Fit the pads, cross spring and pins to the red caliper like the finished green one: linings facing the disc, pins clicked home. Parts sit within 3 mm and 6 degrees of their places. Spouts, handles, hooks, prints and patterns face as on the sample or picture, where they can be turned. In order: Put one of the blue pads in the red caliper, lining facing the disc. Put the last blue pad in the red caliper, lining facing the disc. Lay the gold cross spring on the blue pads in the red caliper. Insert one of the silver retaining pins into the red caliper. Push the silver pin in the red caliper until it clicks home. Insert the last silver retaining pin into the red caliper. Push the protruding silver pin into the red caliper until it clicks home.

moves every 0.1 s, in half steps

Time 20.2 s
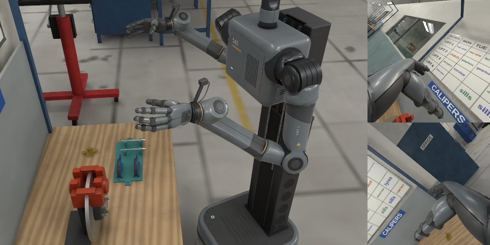C538 R452669631455504411411505545096t517487622i529606624m506607625r482607621e567711637 L472659469402497517516526595096t517513622i529394624m506393625r482393621e592722487

hold
Rm500498500
Rm500481499r501490501
Rm500456486r504458495
Ri500499500m500446464r505437468
Rm500460458r503450449
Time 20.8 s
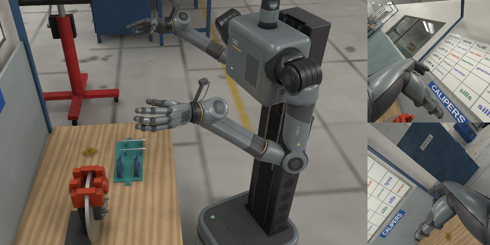C538 R452669631455504411411505545075t517487622i529605624m506553599r487549602e567711637 L472659469402497517516526595096t517513622i529394624m506393625r482393621e592722487

Rm500483470r501479455
hold
Rm500499494r500500493
Rm500500496
R500494500m500500497r500500499 L500494500
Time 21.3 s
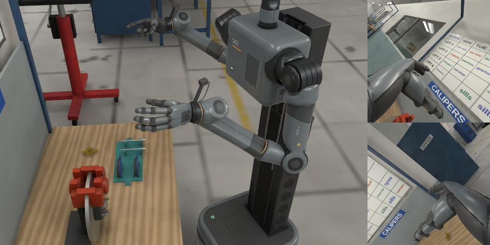C538 R452669631455504411411505545071t517487622i529605624m506544576r487540568e567711637 L472659469402497517516526595096t517513622i529394624m506393625r482393621e592722487

R500482500e500482500 L500482500e500482500
R500466500e501464498 L500466500e502464501
R500454500e500456500 L502454501e500456500
R502446501e498454506 L502448501e494456494
R501450498e499456504 L500450500e495458496
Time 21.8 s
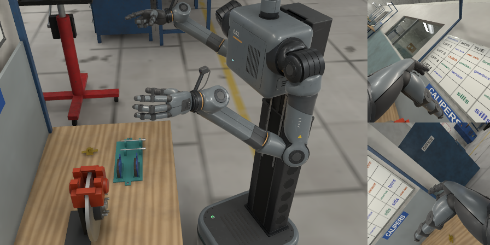C538 R452657631455504411411505545071t517487622i529605624m506544575r487540567e567702638 L472647469402497517516526595096t517513622i529394624m506393625r482393621e591713486

R501458498e500458500 L500456500e498458499
R500462500e501460498 L501460498e501460502
R500464500e501460496 L500466500e503460503
R500476500e503466490 L500478500e510464509
hold
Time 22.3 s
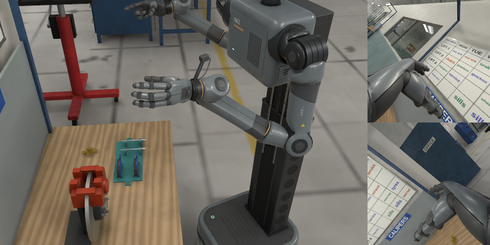C538 R452649631455504411411505545071t517487622i529605624m506544575r487540567e567692637 L472639469402497517516526595096t517513622i529394624m506393625r482393621e592702487

hold
hold
hold
hold
B500500502
B500500511
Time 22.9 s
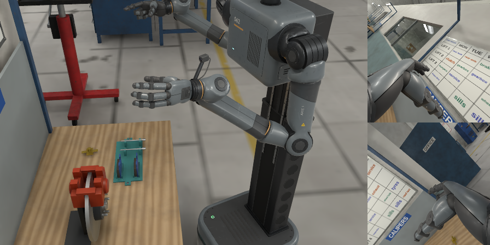C538 R452649631455504411411505545071t517487622i529605624m506544575r487540567e567691637 L472639469402497517516526595096t517513622i529394624m506393625r482393621e592702487

B500500525
R499500498 L501500498 B500500541
L501500496 B500500553
R499498496 L504500495 B500500562
R501498496 B500500569
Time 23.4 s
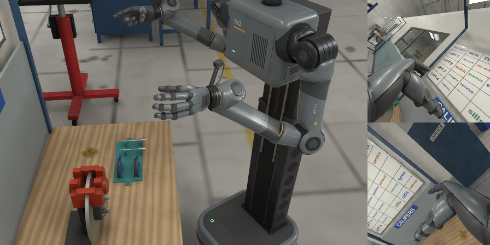C538 R442649609469504405405505531071t517487622i529605624m506544575r487540567e555691633 L488639453400497501501526596096t517513622i529394624m506393625r482393621e604702489

B500500573
R500500500 B500500573
B500500570
B500500565
B500500556
